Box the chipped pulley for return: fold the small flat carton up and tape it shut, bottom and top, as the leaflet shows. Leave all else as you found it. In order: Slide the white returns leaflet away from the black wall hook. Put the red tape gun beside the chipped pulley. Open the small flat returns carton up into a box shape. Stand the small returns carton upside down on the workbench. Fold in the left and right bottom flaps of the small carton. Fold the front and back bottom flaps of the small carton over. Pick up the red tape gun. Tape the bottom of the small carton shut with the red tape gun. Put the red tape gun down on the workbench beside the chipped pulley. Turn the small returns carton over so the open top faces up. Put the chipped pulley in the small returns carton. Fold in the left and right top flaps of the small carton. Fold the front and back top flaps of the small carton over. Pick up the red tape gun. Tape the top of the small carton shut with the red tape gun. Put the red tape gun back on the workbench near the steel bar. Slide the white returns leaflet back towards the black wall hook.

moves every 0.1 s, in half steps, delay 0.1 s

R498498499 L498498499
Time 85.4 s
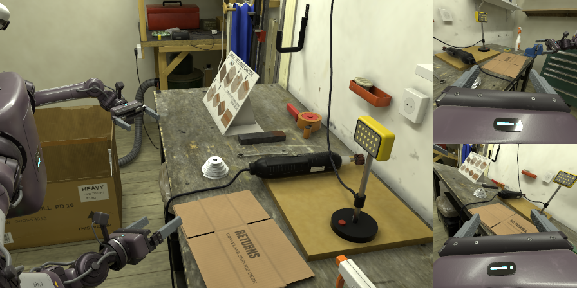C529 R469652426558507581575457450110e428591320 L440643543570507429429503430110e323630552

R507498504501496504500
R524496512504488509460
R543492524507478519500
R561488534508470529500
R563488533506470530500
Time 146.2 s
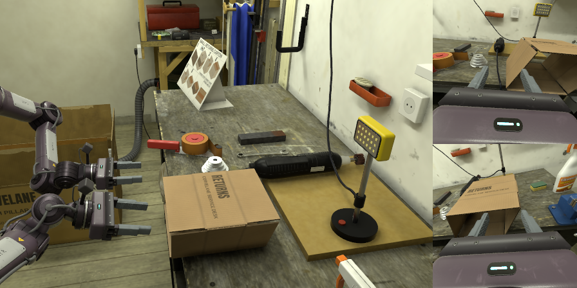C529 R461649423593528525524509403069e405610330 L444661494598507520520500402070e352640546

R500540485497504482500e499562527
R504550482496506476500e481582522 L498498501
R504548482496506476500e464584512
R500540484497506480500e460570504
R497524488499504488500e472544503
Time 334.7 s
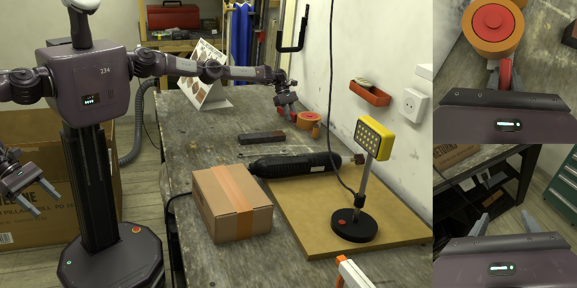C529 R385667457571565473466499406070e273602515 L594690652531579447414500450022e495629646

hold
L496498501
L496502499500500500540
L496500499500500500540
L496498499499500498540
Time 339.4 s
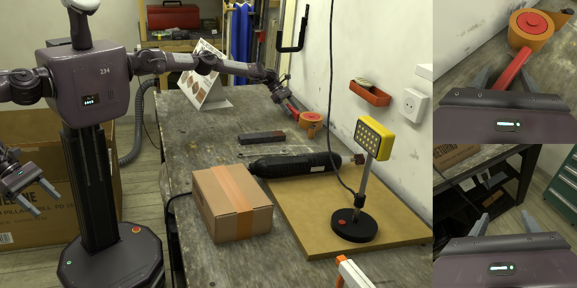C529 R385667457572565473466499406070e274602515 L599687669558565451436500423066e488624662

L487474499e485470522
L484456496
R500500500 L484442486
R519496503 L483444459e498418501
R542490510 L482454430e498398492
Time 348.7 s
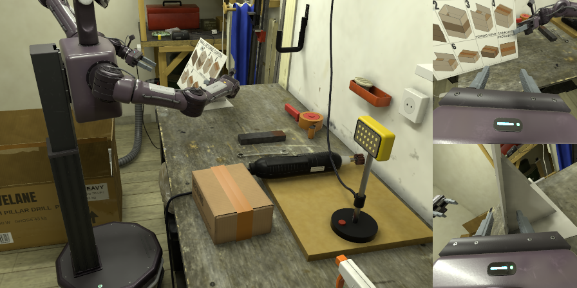C529 R495662695457521588581551528050e479634569 L424646710589545489488500401066e320558685

hold
R499498496502500499460
R499498496
hold
hold
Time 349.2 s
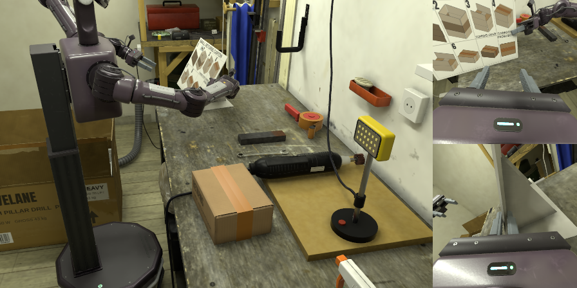C529 R495662695457520588581551529004e479634569 L424646710589545489488500401066e320558685

hold
hold
hold
R506498482498502501500
R514498465
R525498444498504501500
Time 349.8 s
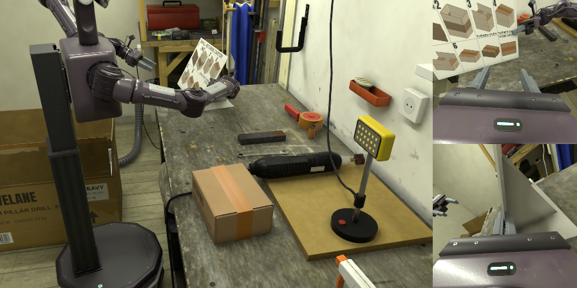C529 R496662692457520588582550529003e480634566 L424646710589545489488500401066e320558685

R531498430
R537498420498504501500
R536498416498504501500
R536498416498504501500
R536498416498504501500
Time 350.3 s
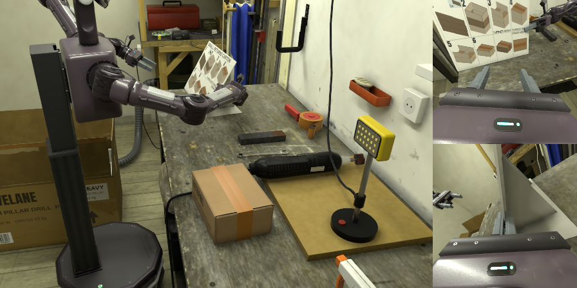C529 R506662671460520589582550526003e481634549 L424646710589545489488500401066e320558685

R538498416498504501500
R538500416498504501500
R538500416498504501500
R538498416498506501500
R538498418
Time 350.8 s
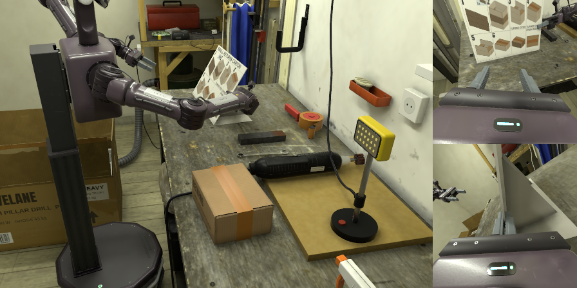C529 R517662648462520590583550523003e480631535 L424646710589545489488500401066e320558685

R536498418498504501500
R535498420498504501500
R533500427498506501500
R525498444
R516498461498502499540
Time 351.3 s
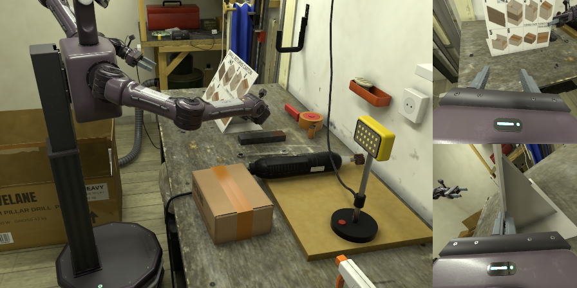C529 R525662630465520591584550521003e478627528 L424646710589545489488500401066e320558685

R508498481498502499540
R502500493498502501540
R498500499498502501540
R498498501498500501540
R498498501500500500539
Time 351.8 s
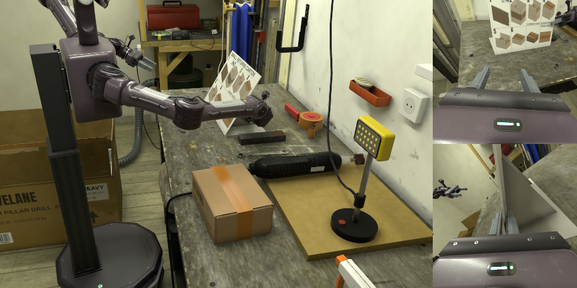C529 R527662626466521592584550520018e478626526 L424646710589545489488500401066e320558685

hold
hold
hold
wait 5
R496498501
hold
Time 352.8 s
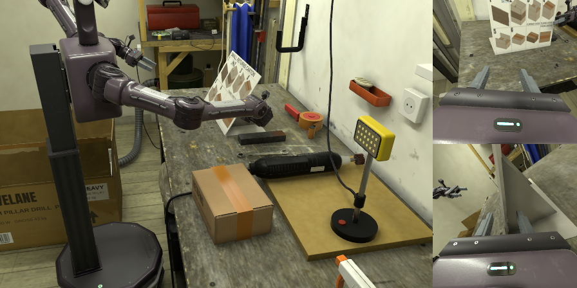C529 R527662626466520592584550520050e478626527 L424646710589545489488500401066e320558685

hold
hold
R504496482
R511490464
R521484439
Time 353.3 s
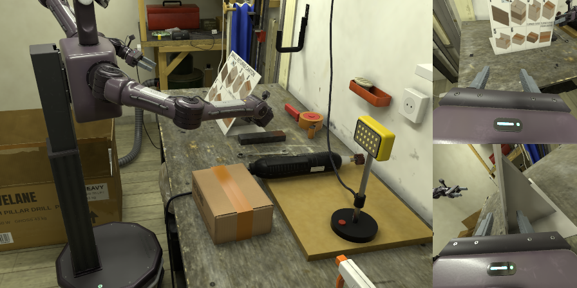C529 R529661623466520592584550520050e478624525 L424646710589545489488500401066e320558685

R519482423499502498520
R491482426497510495500
R455482437493518489500e438516396
R441482439489528482500e412520378
R443482441486536477500e392488380
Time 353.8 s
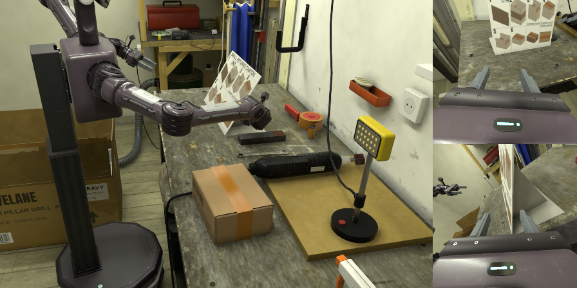C529 R524657604481528594590544506070e464624504 L424646710589545489488500401066e320558685

R445480442483540474500
R441478441482542472500
R436478438480544470500
R433478435478546471500
R435478434478544473500e362404478
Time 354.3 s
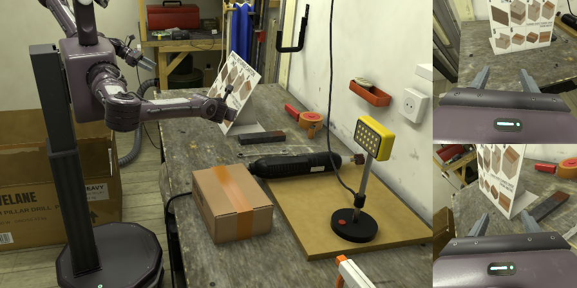C529 R508651587529544585591516461070e429600482 L424645710589545489488500401066e320559685

R448482443482536478500e385434495
R465488462488524485500
R483496482494512493500
hold
R499500498
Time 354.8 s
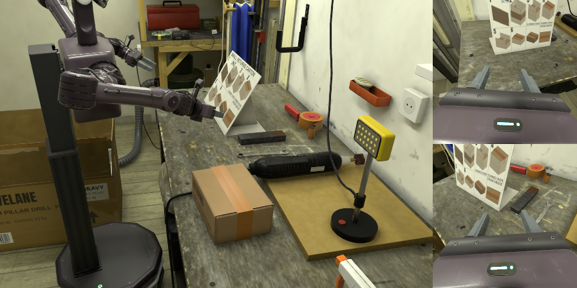C529 R500648578551547572582500443070e410590481 L424646710589545489488500401066e320559686

hold
R498498499
hold
hold
hold
